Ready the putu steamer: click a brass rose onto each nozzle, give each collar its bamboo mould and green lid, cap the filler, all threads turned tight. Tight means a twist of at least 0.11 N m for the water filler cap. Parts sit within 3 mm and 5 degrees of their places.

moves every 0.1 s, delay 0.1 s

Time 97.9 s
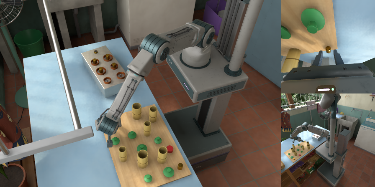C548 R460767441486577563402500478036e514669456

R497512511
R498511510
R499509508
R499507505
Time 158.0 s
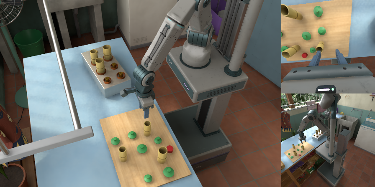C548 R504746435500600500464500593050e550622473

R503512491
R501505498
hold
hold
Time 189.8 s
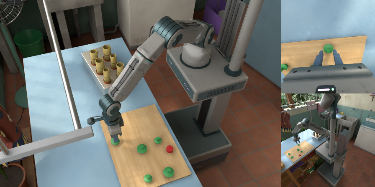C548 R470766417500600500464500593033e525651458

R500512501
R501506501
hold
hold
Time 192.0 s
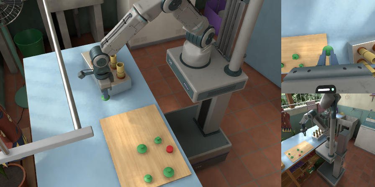C548 R458736460500600500464500593014e525628483

R482487561
R482488562e493494525
R482489561e493496523
R482490561e491498524
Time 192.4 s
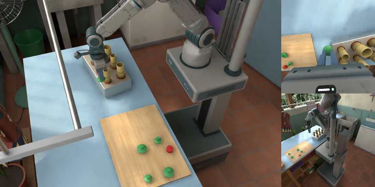C548 R450731485500600500464500593014e522624494

R481490562e489499525
R481491563e488501524
R482492562500500500500
R482494561
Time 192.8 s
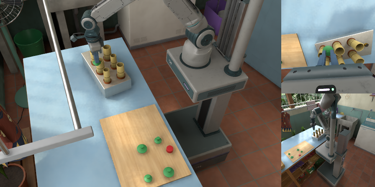C548 R443727511500600500464500593014e518623504

R482497560
R484501555
R488507542
R492511527
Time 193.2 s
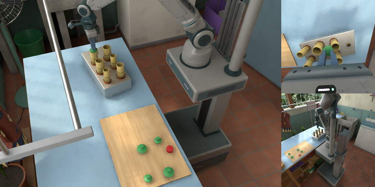C548 R436726534501600500464500593014e511626515

R496509513
hold
hold
hold
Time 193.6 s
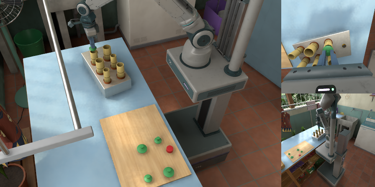C548 R434729539500600500464500593014e508629518

hold
hold
R500505500
R500510501
R500512501
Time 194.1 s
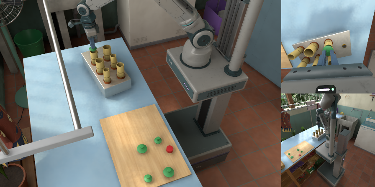C548 R434730539500600500464500593014e508629518

R500510501
R500507500
R500506500500500500514
hold
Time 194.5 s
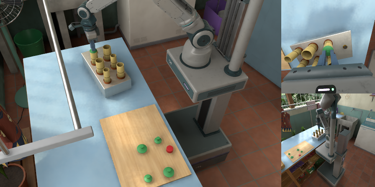C548 R434734539500600500464500593014e506631518

hold
hold
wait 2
R501486498
R503472494500500500504
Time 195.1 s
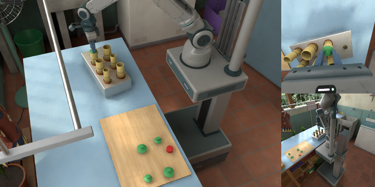C548 R434735539500600500464500593028e506631518

R509462482
R516465468
R523481453
R529499444e526485476
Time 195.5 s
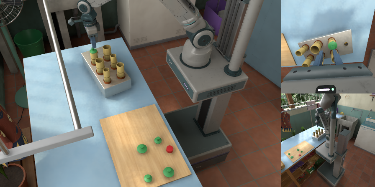C548 R437722533500600500464500593032e514624515

R530513440
R530517440
R530519441
R530519441
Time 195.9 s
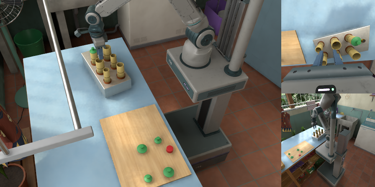C548 R449725509500600500464500593032e523619506

R530520441
R530519441
R530519442
R530519441
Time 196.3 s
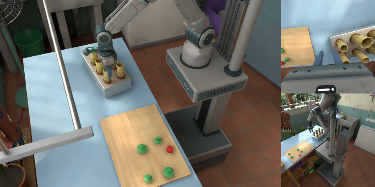C548 R462733485500600500464500593032e529619497

R529520441
R530520441500500500500e510511468
R530519442e511512466
R530519442e511514467
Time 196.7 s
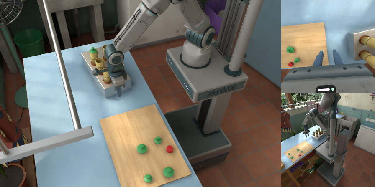C548 R474741461500600500464500593032e533622486

R529519441
R529520442
R529519441
R530520442
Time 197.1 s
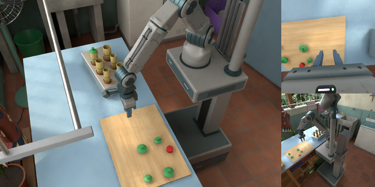C548 R486749436500600500464500593032e537629472

R528522444
R526524449
R519524462
R512521476
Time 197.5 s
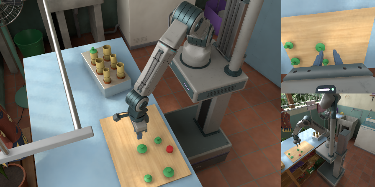C548 R498758414500600500464500593032e542638459

R505513490
hold
hold
hold
